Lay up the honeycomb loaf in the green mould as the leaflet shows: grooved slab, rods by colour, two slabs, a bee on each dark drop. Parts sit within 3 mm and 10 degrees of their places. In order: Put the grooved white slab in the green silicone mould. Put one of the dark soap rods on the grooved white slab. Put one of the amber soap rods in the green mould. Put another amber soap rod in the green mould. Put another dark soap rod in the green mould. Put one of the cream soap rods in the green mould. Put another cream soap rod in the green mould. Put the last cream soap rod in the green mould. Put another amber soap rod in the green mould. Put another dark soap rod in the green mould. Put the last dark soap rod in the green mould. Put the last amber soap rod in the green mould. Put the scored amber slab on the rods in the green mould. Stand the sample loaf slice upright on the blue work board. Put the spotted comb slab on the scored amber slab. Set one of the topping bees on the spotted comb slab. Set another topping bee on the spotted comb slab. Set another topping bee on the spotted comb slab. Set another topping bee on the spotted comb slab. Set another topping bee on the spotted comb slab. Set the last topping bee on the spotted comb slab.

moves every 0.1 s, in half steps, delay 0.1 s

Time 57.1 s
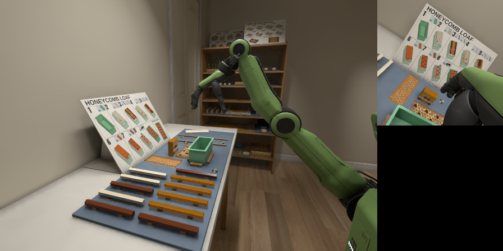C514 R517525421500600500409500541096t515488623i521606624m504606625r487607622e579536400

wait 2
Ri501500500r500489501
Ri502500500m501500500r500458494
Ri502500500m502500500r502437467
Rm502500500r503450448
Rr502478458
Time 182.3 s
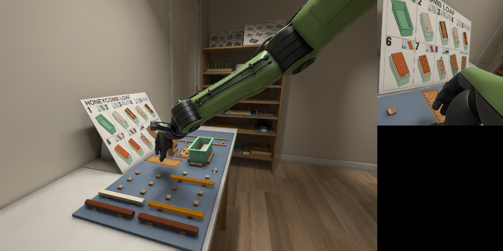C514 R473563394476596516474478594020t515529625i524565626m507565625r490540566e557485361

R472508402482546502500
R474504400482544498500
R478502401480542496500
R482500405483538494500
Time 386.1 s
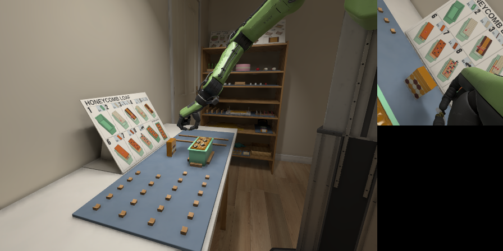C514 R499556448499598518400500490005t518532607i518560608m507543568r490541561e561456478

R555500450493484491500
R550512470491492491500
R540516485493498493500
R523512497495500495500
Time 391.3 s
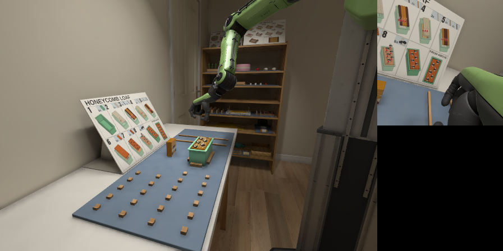C514 R510546459488599501425490566016t517525606i517569608m506543574r490540566e553441479

B501500499
B506500490
B515500474
R500500500 B525499457
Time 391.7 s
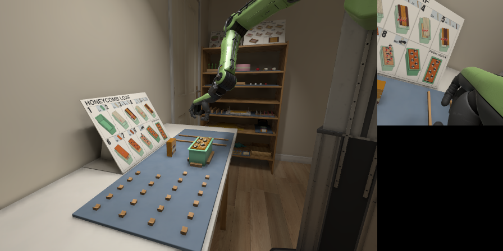C514 R510547460488599502426490566016t517525606i517569608m506543574r490540566e554441479

B532498443
B537498436
R500500500 B538498435
R502500502 B536498439
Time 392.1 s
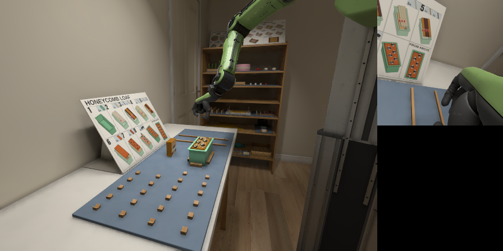C514 R513547470488599504437490577016t517525606i517569608m506543574r490540566e559441483

B530498448
R502500500 B521499464
B510500483
R502498498
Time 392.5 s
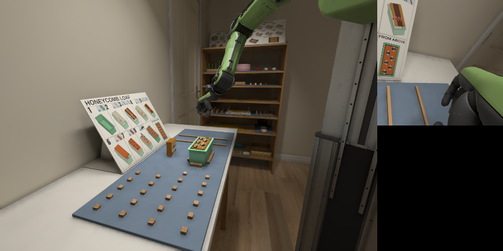C514 R517547481489599505450490586016t517525606i517569608m506543574r490540566e564441486

R502498498
hold
hold
hold
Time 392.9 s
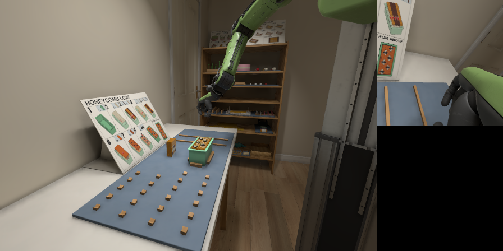C514 R518547481489599505450490586016t517525606i517569608m506543574r490540566e565441486

R500490500506502499500
R502480500512502500500
R502482500510502499500
hold
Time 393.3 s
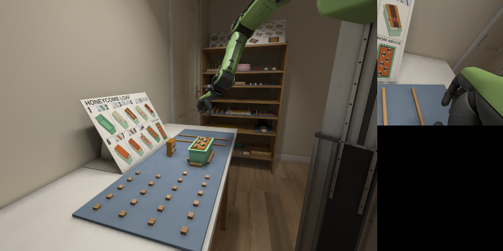C514 R517545481489599510451486586016t517525606i517569608m506543574r490540566e564441486

R500498500500500500500
R500500500
hold
hold
